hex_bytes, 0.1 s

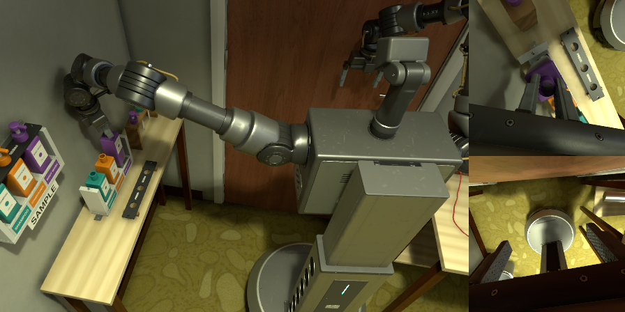R 472 816 1035, 0 100 0, 100 0 -2, 110. L -396 894 838, 17 98 13, 61 0 -80, 22. Base. Camera 1107, 2 77 64, 100 -3 0

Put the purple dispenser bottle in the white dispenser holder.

800800800800800800000800800800800800800FFF800800800
